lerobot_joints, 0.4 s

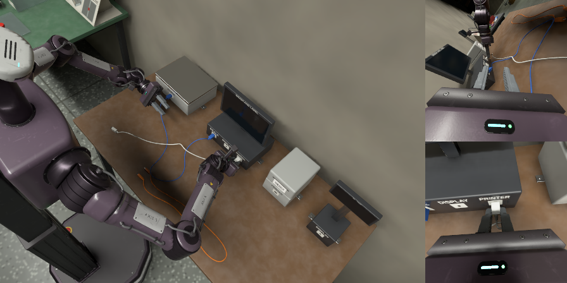R joints 33 50 -59 85 -14 -34 -102, 630 -283 851, 71 0 -70, 0 -100 0, 17. L joints 63 35 -118 55 34 63 -156, 546 82 920, -2 -99 -16, -56 15 -82, 30. Torso joints 805. Base. Camera 37 -641 2069, 41 34 -85, 73 -68 8
{"right_j1.pos": 33.1, "right_j2.pos": 50.3, "right_j3.pos": -59.5, "right_j4.pos": 85.2, "right_j5.pos": -13.7, "right_j6.pos": -34.2, "right_j7.pos": -101.6, "right_grip.pos": 15, "left_j1.pos": 63.5, "left_j2.pos": 34.7, "left_j3.pos": -117.7, "left_j4.pos": 55.2, "left_j5.pos": 33.9, "left_j6.pos": 62.9, "left_j7.pos": -156.5, "left_grip.pos": 27, "t1.pos": 805.5, "forward.pos": 0.0, "left.pos": 0.0, "turn_left.pos": 0.0}

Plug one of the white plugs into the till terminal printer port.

{"right_j1.pos": 33.0, "right_j2.pos": 50.3, "right_j3.pos": -59.7, "right_j4.pos": 85.2, "right_j5.pos": -13.1, "right_j6.pos": -34.2, "right_j7.pos": -101.7, "right_grip.pos": 27, "left_j1.pos": 63.6, "left_j2.pos": 34.9, "left_j3.pos": -117.9, "left_j4.pos": 55.6, "left_j5.pos": 34.0, "left_j6.pos": 62.7, "left_j7.pos": -156.6, "left_grip.pos": 27, "t1.pos": 805.3, "forward.pos": 0.0, "left.pos": 0.0, "turn_left.pos": 0.0}
